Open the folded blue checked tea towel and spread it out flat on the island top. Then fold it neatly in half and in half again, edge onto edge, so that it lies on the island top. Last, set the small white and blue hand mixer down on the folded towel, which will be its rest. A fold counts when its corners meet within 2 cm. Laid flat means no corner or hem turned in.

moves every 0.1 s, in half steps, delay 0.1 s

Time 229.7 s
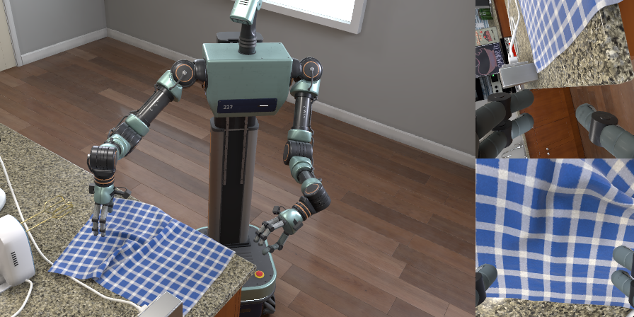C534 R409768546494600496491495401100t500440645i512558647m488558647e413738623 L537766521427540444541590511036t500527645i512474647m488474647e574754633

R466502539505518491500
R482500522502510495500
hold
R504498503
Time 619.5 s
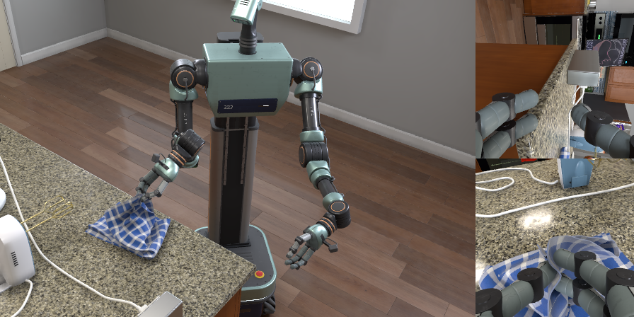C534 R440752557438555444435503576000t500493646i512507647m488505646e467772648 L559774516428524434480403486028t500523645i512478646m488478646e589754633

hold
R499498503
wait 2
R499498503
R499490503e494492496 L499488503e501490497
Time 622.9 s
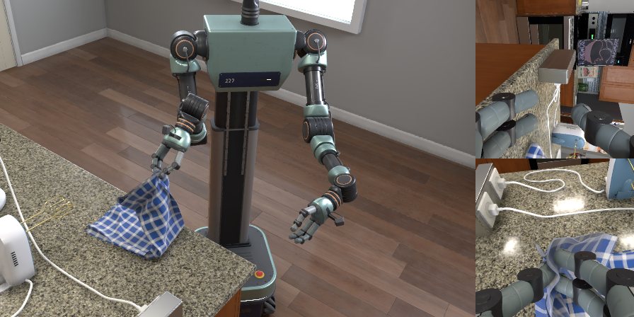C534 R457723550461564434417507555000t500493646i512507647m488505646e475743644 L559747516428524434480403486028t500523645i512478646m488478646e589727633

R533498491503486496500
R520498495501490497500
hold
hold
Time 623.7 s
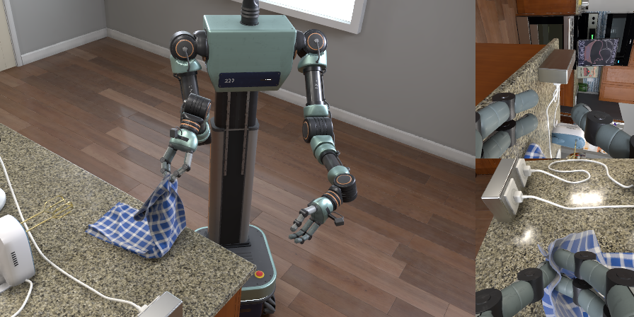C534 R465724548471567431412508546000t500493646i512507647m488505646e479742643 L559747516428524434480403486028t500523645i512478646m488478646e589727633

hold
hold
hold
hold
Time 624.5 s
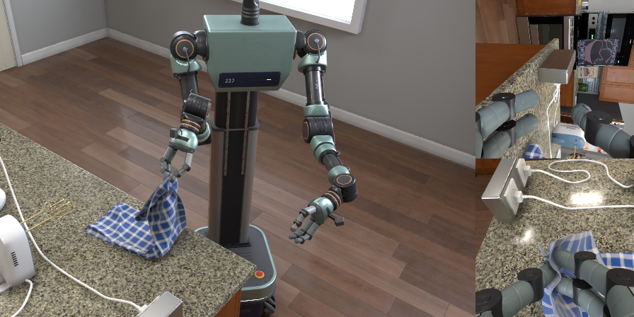C534 R465724548471567431412508546000t500493646i512507647m488505646e479742643 L559747516428524434480403486028t500523645i512478646m488478646e589727633

R472520516501510502500
R461528521499514503500
R458528523500516504500
R456530524500516504500
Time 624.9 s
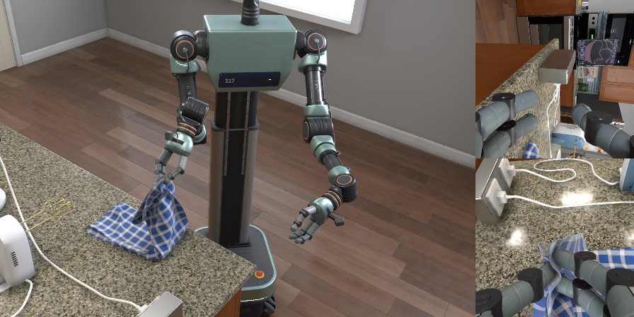C534 R458728551464566434415507553000t500493646i512507647m488505646e474744646 L559747516428524435480403486028t500523645i512478646m488478646e589727633

R458532523500516504500
R458532523500516504500
R459532525500516504500
R459532525500516504500
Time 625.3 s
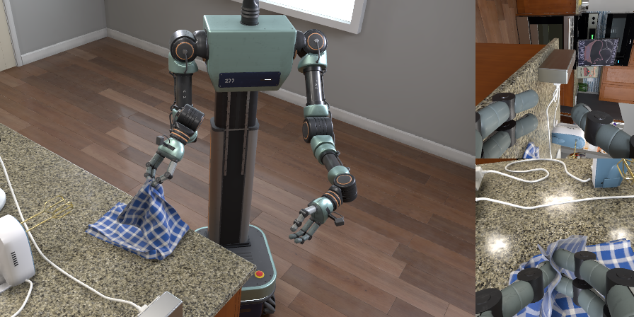C534 R449736555454565439422504563000t500493646i512507647m488505646e465746652 L559747516428524435480403486028t500523645i512478646m488478646e589727633

R459532525500516504500
R458532527500518504500
R459532526500518504500
R462532527500516504500
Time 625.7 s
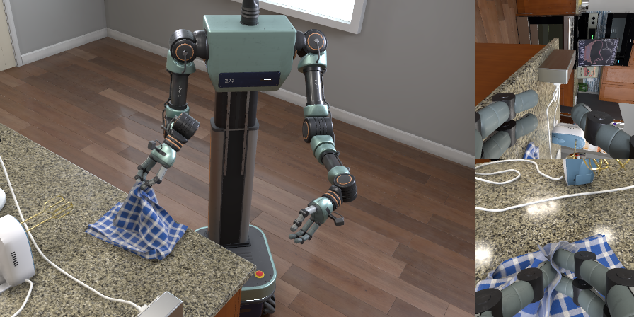C534 R439743561445563446431501572000t500493646i512507647m488505646e457746659 L559747516428524435480403486028t500523645i512478646m488478646e589727633

R462536527500516504500
R464538526502516504500
R466540526502514504500
R468542526502514504500
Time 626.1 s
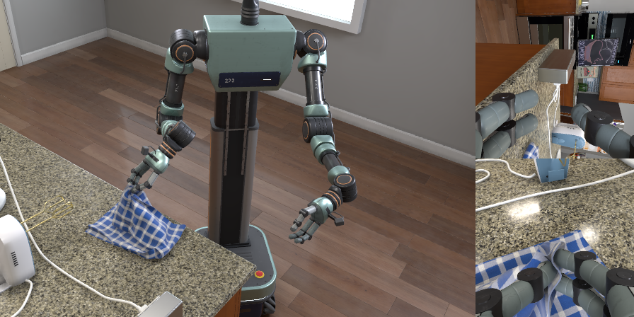C534 R431751566437562453440499580000t500493646i512507647m488505646e450746664 L559747516428524435480403486028t500523645i512478646m488478646e589727633

R472542525502512504500
R477536522501510502500
R483528519501508502500
R488516512
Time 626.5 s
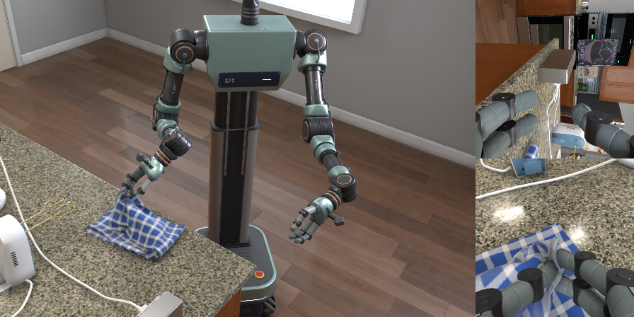C534 R425760571432561459447497585000t500493646i512507647m488505646e445745669 L559747516428524434480403486028t500523645i512478646m488478646e589727633

R495502504500502500500
R501498502
hold
hold
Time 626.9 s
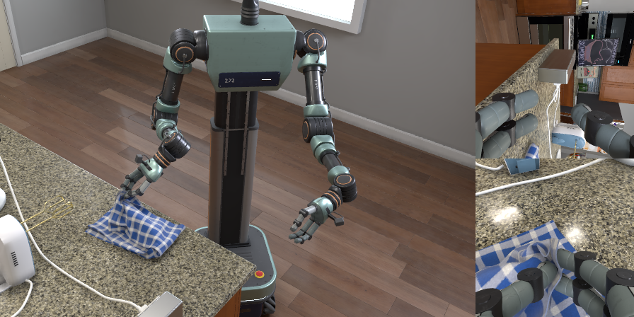C534 R424762572431561460448497585000t500493646i512507647m488505646e444744670 L559747516428524434480403486028t500523645i512478646m488478646e589727633

hold
hold
R508486494498498501500
R519472484497496504500
R527464478497494504500
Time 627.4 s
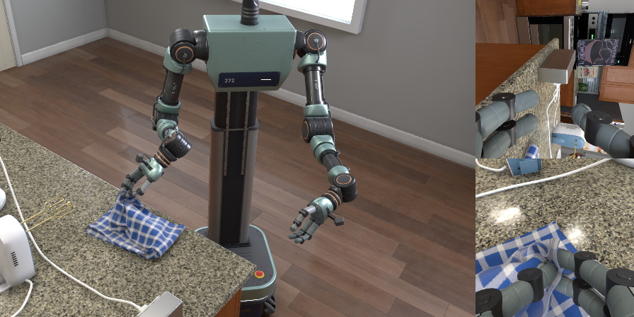C534 R425760570431560459447497585000t500493646i512507647m488505646e445745669 L559747516428524434480403486028t500523645i512478646m488478646e589727633

R531460476497494504500
R532458474497492504500
R532458474497492504500
R529460473497494504500
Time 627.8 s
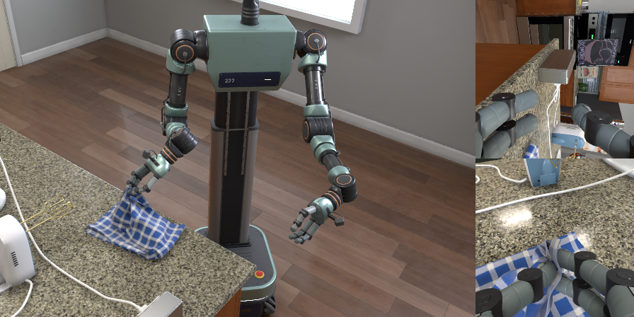C534 R432752564432558455443497582000t500493646i512507647m488505646e455746664 L559747516428524434480403486028t500523645i512478646m488478646e589727633

R530460470496494502500
R532462469496492502500
R531464467497492504500
R529466464497494504500
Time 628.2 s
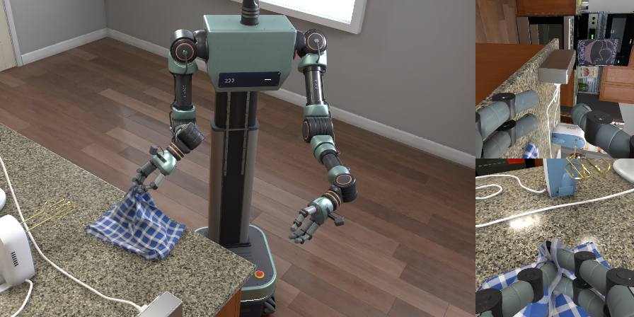C534 R438744557433556450439497579000t500493646i512507647m488505646e465746658 L559747516428524434480403486028t500523645i512478646m488478646e589727633

R528470462497494504500
R525474461499494503500
R522478458498494501500
R515486453496494502500
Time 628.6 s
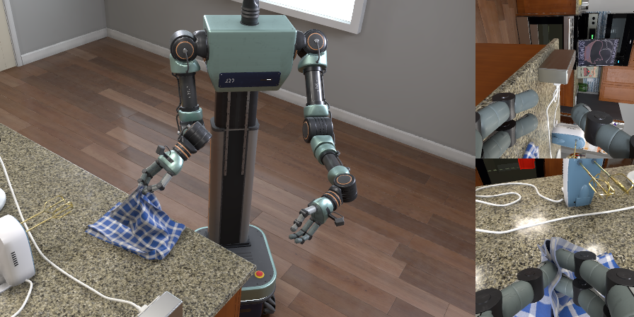C534 R444738548434554447436497576000t500493646i512507647m488505646e473745650 L559747516428524434480403486028t500523645i512478646m488478646e589727633

R507498450
R497506457
R491510467
R494506483
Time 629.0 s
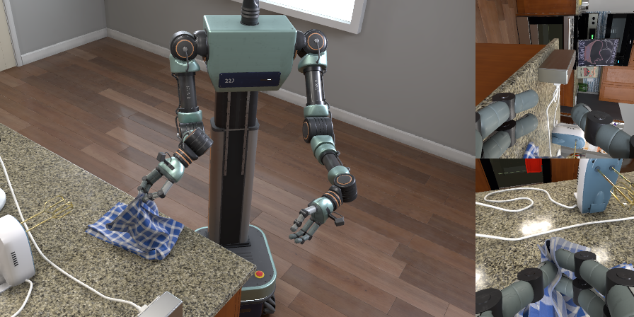C534 R445738538435552445434497575000t500493646i512507647m488505646e473742642 L559747516428524434480403486028t500523645i512478646m488478646e589727633

R498500496
hold
hold
hold
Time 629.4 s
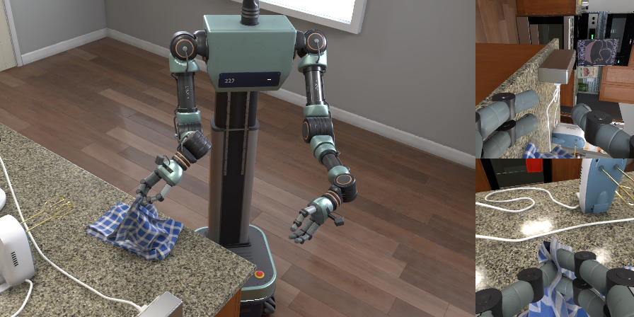C534 R445739536435552445434497575000t500493646i512507647m488505646e472742640 L559747516428524434480403486028t500523645i512478646m488478646e589727633

hold
hold
hold
hold
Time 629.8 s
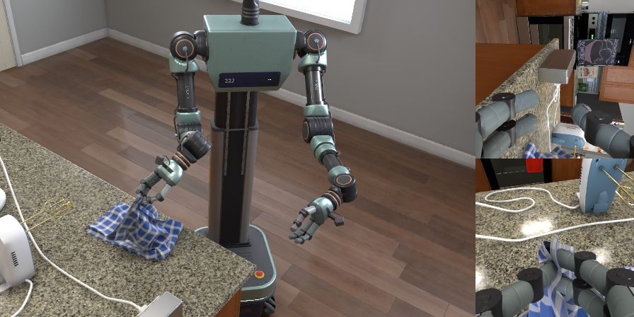C534 R445739536435552445434497575000t500493646i512507647m488505646e472742640 L559747516428524434480403486028t500523645i512478646m488478646e589727633

hold
hold
hold
hold
R488508508500502500500
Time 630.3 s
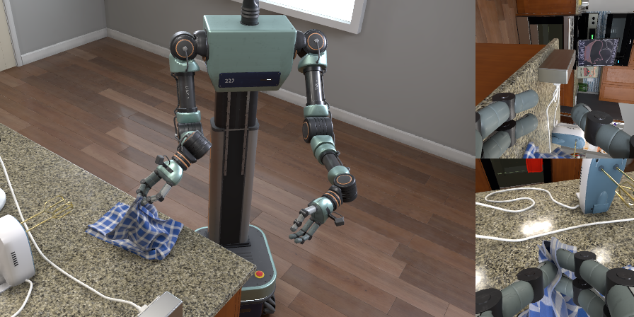C534 R445739536435552445434497575000t500493646i512507647m488505646e472742640 L559747516428524434480403486028t500523645i512478646m488478646e589727633

R475520512503502501500
R468528516503504501500
R464528517
R466530521500504500500
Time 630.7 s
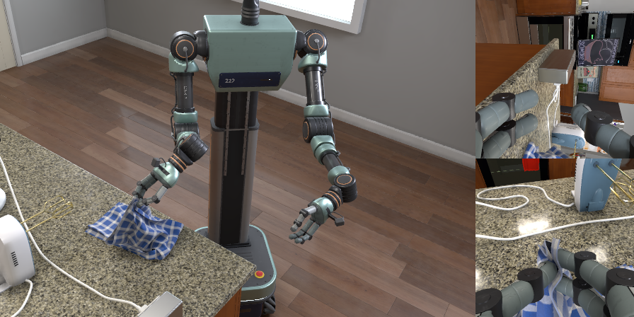C534 R441742538434553447435496576000t500493646i512507647m488505646e467743642 L559747516428524434480403486028t500523645i512478646m488478646e589727633

R468530522500506500500
R471530523502506499500
R470530526502506499500
R473530527
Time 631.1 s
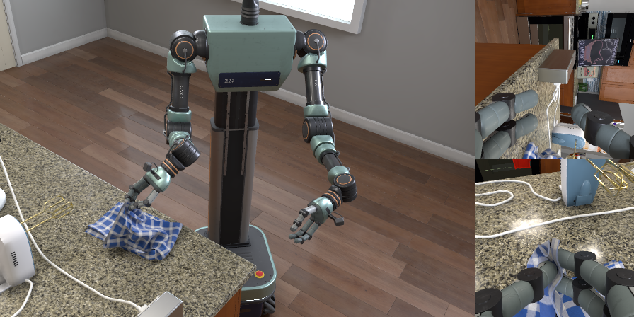C534 R433750542432553449438496578000t500493646i512507647m488505646e459744646 L559747516428524435480403486028t500523645i512478646m488478646e589727633

R475530530500504500500
R476528534500506500500
R479526535500506500500
R483528537500504500500
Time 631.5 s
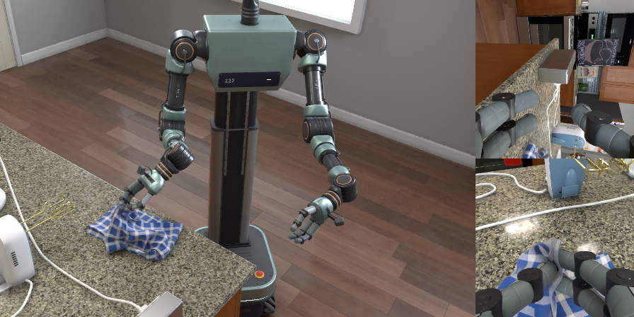C534 R427756549430553452441495581000t500493646i512507647m488505646e453745652 L559747516428524435480403486028t500523645i512478646m488478646e589727633

R483526539500504500500
R484524541502504499500
R484524541502504499500
R484522537500504500500
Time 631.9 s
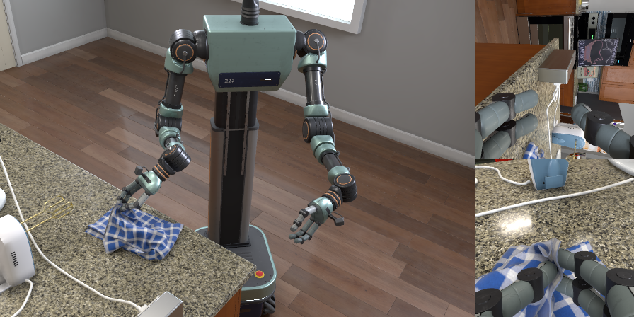C534 R424762557429554455443495582000t500493646i512507647m488505646e449745660 L559747516428524435480403486028t500523645i512478646m488478646e589727633

R489520532500504500500
R494510521
hold
hold
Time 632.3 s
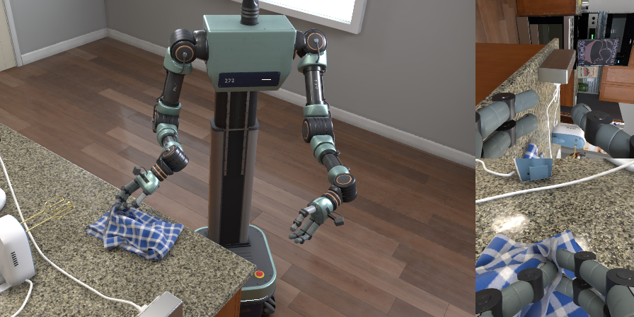C534 R421767563428554456445495584000t500493646i512507647m488505646e446745666 L559747516428524434480403486028t500523645i512478646m488478646e589727633

hold
hold
R500504513499500498500
R498510523
R496512529497498499500
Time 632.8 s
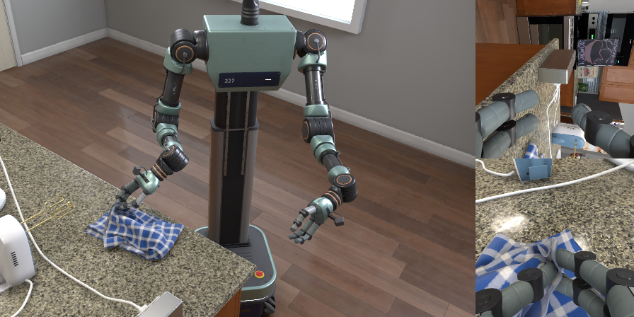C534 R421767564428555456446495584000t500493646i512507647m488505646e446745666 L559747516428524434480403486028t500523645i512478646m488478646e589727633

R497514530497498499500
R499514530496500497500
R498512528496500497500
R499514530496498497500
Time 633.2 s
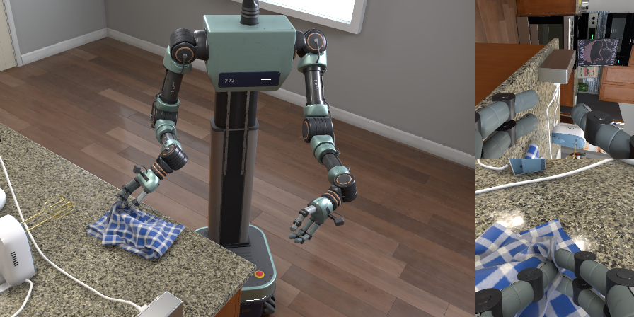C534 R421771569430555455445498583000t500493646i512507647m488505646e443744673 L559747516428524435480403486028t500523645i512478646m488478646e589727633

R499514530496498497500
R499512530494500496500
R499512530494500496500
R499512530494500496500
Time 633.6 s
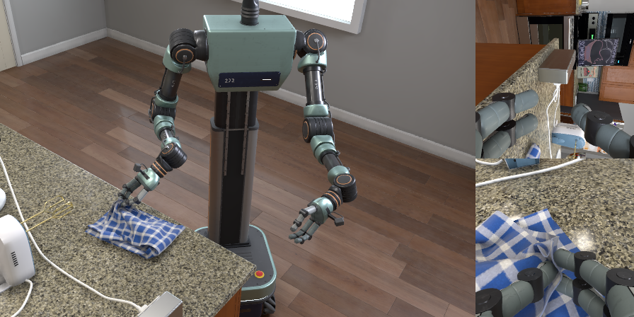C534 R420774575431555453444502583000t500493646i512507647m488505646e441742680 L559747516428524435480403486028t500523645i512478646m488478646e589727633

R499510525494500496500
R501506515
hold
hold
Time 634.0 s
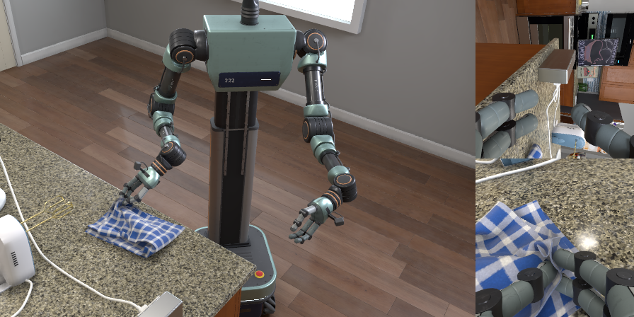C534 R420776580433555450444506583000t500493646i512507647m488505646e439740686 L559747516428524434480403486028t500523645i512478646m488478646e589727633

hold
hold
R503500510503498501500
R506500517504496503500
R507500519504496505500
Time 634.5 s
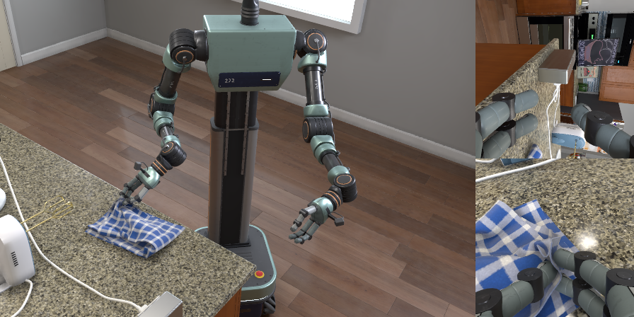C534 R420777580433555450444505582000t500493646i512507647m488505646e439740687 L559747516428524434480403486028t500523645i512478646m488478646e589727633

R508500516504496505500
R505500511
hold
hold
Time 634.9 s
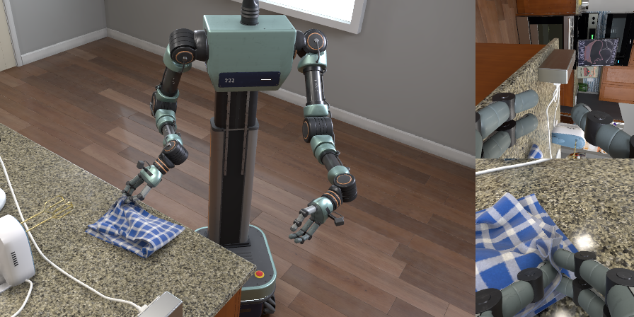C534 R422777583433555450441502581000t500493646i512507647m488505646e441740690 L559747516428524434480403486028t500523645i512478646m488478646e589727633

hold
R502502508
R506502513
R505500511
hold
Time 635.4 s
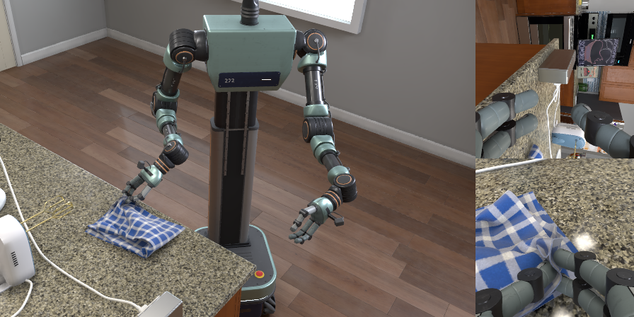C534 R422778584433555450441502581000t500493646i512507647m488505646e442740691 L559747516428524434480403486028t500523645i512478646m488478646e589726633

hold
hold
hold
R499500503
R497500504t500507496i500494497m500496498
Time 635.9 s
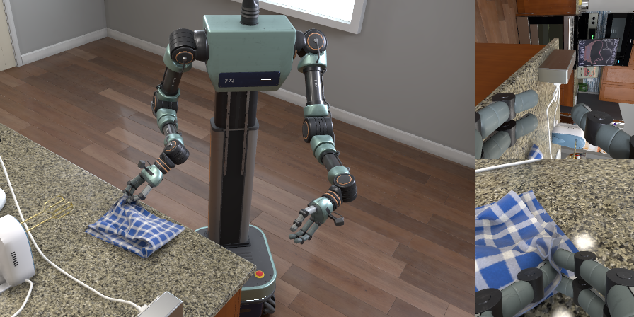C534 R422778585433555450441502581000t500493646i512507647m488505646e442740691 L559747516428524434480403486028t500523645i512478646m488478646e589726633

R496498506t500496499i500504499m500506500
R495498509t500487499i500512499m500515500
R499496512t500485501i500514500m500516501
R503492514t500488501
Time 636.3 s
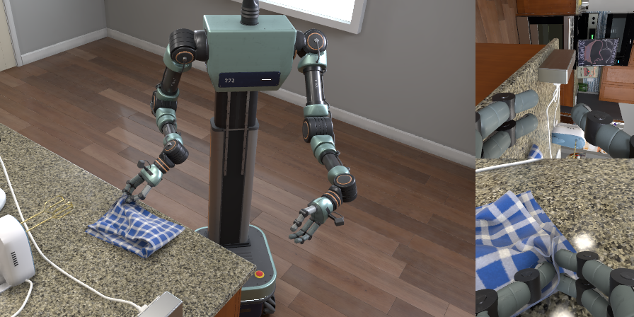C534 R421778586433555450441502581004t500489645i512510646m488510646e441739692 L559747516428524434480403486028t500523645i512478646m488478646e589726633

R513486518
R522480523t500498500m500502500
R532476529
R536472533
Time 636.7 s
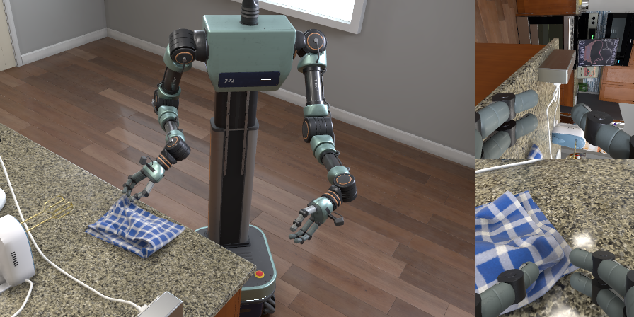C534 R424776589433555450441502581026t500477646i512521647m488521647e444739696 L559747516428524434480403486028t500523645i512478646m488478646e589726633

R537472531
R534474528
R519484517
hold
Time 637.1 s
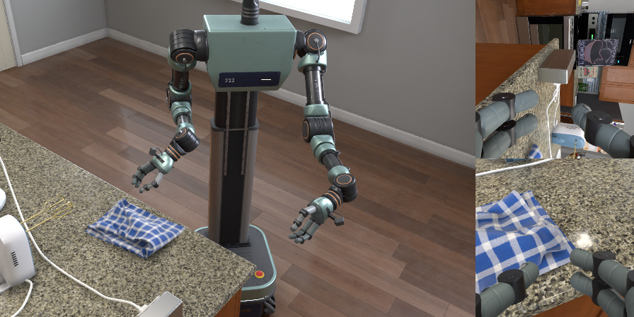C534 R432770595433555450441502581026t500478646i512521647m488521647e458738703 L559747516428524434480403486028t500523645i512478646m488478646e589726633

hold
hold
hold
R497480488510488506500t500496500i500504500m500504500
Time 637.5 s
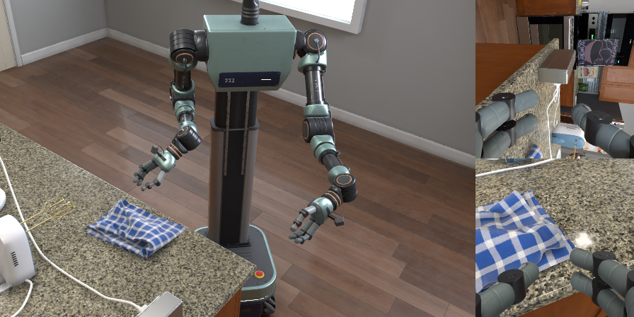C534 R432769596433555450441502581026t500478646i512521647m488521647e460737704 L559747516428524434480403486028t500523645i512478646m488478646e589726633

R491462473518474514500
R483452461526460521500
R479454457534454528500
R478464455538452533500
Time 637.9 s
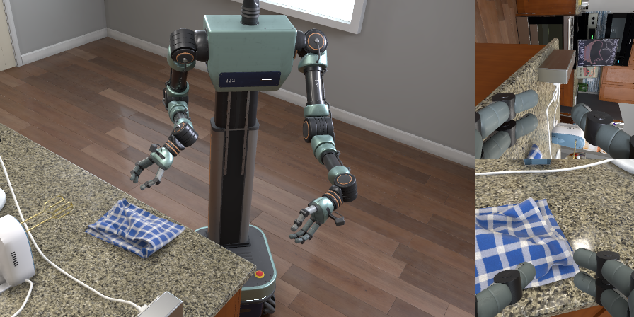C534 R431763591437555445429487569033t500474646i512525647m488525647e449738700 L559747516428524434480403486028t500523645i512478646m488478646e589726633

R479476457539452534500
R479486457541452534500
R475494454545452534500
R473498453546454531500
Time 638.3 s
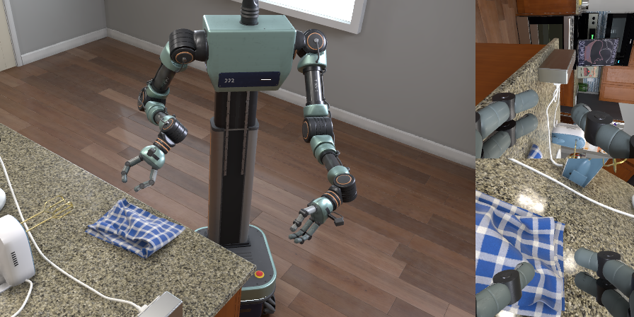C534 R426758580444557440418452531034t500474646i512525647m488525647e427734688 L559747516428524434480403486028t500523645i512478646m488478646e589726633

R472498451545454529500
R473496453546452526500
R473494453547450524500
R472498456547450519500
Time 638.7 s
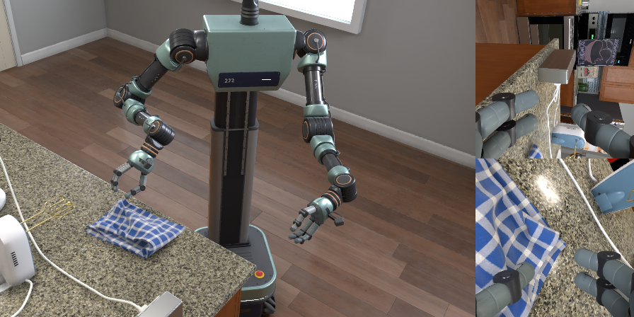C534 R420758570451566442429432483034t500474646i512525647m488525647e408724672 L559747516428524434480403486028t500523645i512478646m488478646e589727633

R474504459546448513500
R473510462546446507500
R472516465542448500500
R475518472532454493500
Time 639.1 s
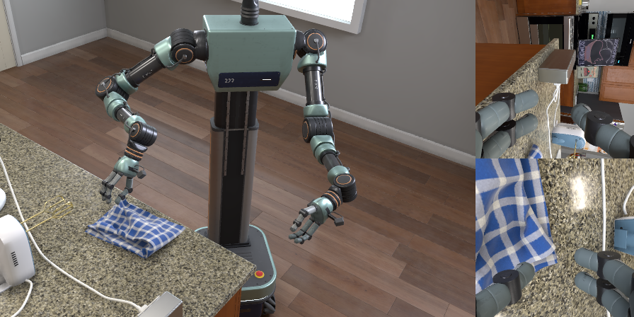C534 R414760560464579451452439437034t500474646i512525647m488525647e397711659 L559747516428524434480403486028t500523645i512478646m488478646e589727633

R481516480522464491500
R491508491513480494500
hold
hold
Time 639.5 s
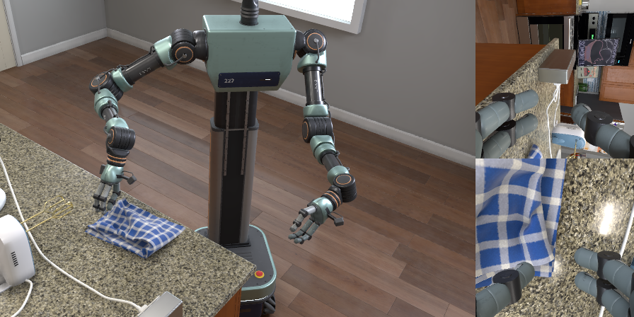C534 R410763555480589459469455416034t500474646i512525647m488525647e395706654 L559747516428524434480403486028t500523645i512478646m488478646e589727633

hold
hold
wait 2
R502498504
hold
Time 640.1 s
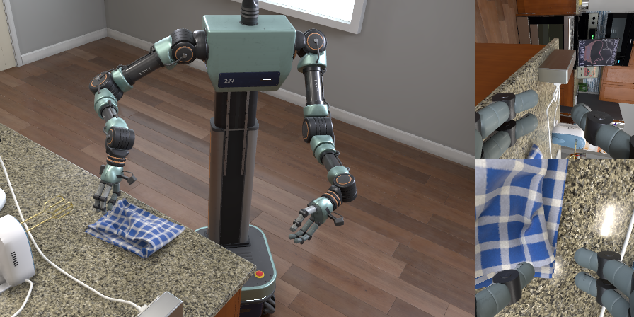C534 R410764555480589460469455416034t500474646i512525647m488525647e395706654 L559747516428524434480403486028t500523645i512478646m488478646e589727633

hold
R496504497512498501500t500504500i500496500m500496500
R494512492526494503500t500504499i500497499m500497499
R497516488534492501500t500503500i500497500m500497500
R496518487537492502500t500503499i500497499m500497499
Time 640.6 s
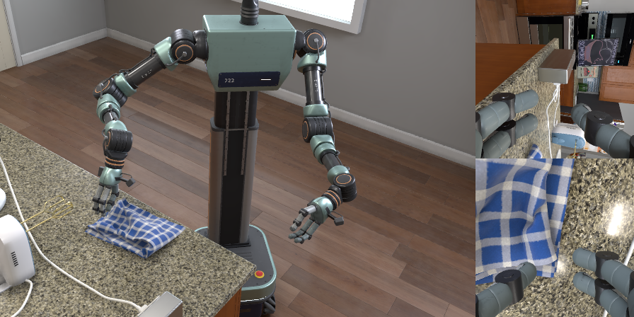C534 R409765554480592468471463412029t500476645i512523647m488523647e400713650 L559746516428524434480403486028t500523645i512478646m488478646e589727633

R496524487537492502500t500499500i500501500m500501500
R496528491535492503500t500500501i500500501m500500501
R495534494529494504500i500500501m500500501
R495538498520496504500
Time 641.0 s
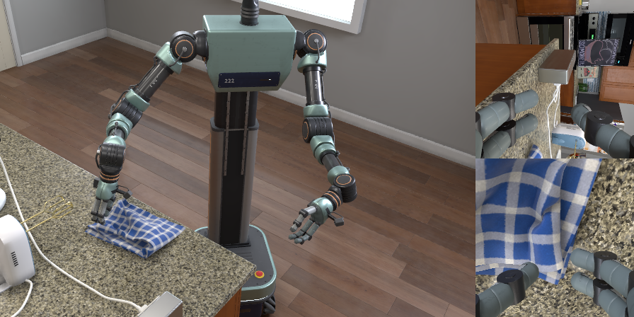C534 R408771552481598493477488403028t500477645i512522647m488522646e415723635 L559747515428524434480403486028t500523645i512478646m488478646e589727633

R496536500514496502500
R496528502507498501500t500500499
R497514504503500501500
R499504503
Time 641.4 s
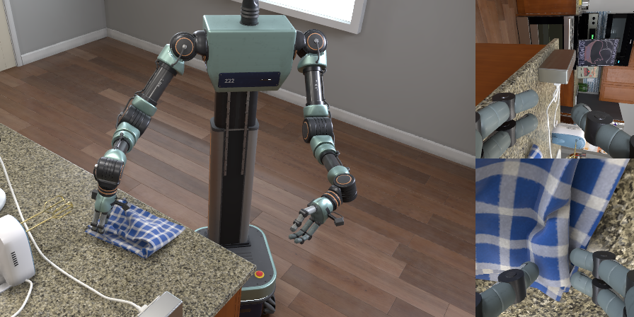C534 R407779551480598504480500402027t500478646i512521647m488521647e423725629 L559747516428524434480403486028t500523645i512478646m488478646e589727633

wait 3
R502496504
Ri500498499m500498499
Rt500504500i500494499m500494499
R500498500
